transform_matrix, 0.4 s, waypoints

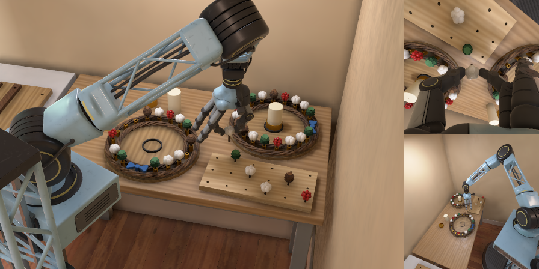R 707 -96 137, 0 0 -100, -74 67 0, 27, tips 0 -25 175, 30 105 172, 0 25 178, -30 106 170. Base. Camera -499 -821 1271, 63 44 -64, 57 -82 1
matrix: -0.673 -0.740 -0.001 0.707 -0.740 0.673 0.001 -0.096 0.000 0.001 -1.000 0.137; gripper: 0.027; thumb: 0.000 -0.025 0.175; index: 0.030 0.105 0.172; middle: 0.000 0.025 0.178; ring: -0.030 0.106 0.170
base: 0.000 0.000 0.000

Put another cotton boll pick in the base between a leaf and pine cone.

matrix: -0.673 -0.739 -0.005 0.698 -0.739 0.673 0.004 0.001 0.000 0.006 -1.000 0.133; gripper: 0.013; thumb: 0.000 -0.004 0.166; index: 0.030 0.108 0.170; middle: 0.000 -0.010 0.163; ring: -0.030 0.097 0.176
